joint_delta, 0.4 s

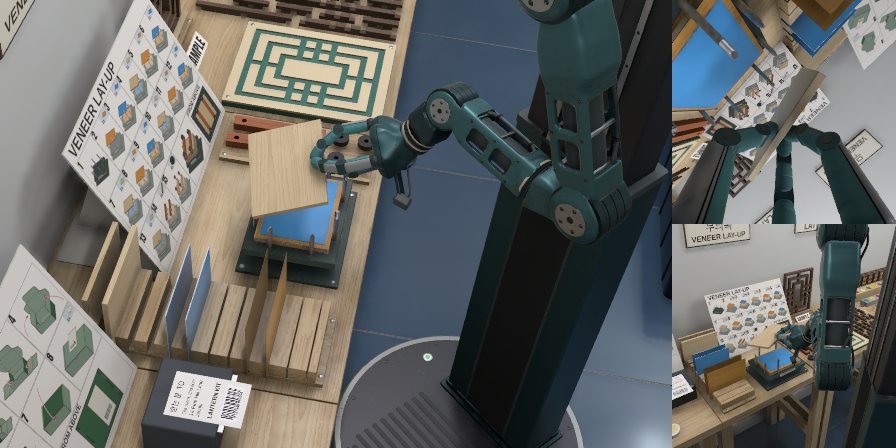R joints 86 -30 127 18 -70 -56, 232 -254 201, 74 -58 -34, 39 -5 92, 2, tips 0 -16 152, 5 3 151, -5 3 152. Torso joints 828. Base. Camera 1066 694 1487, -45 -48 -75, -78 62 7

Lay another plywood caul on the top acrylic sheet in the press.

R558463480538508587522t500526485i473484476m529484474 B500500500
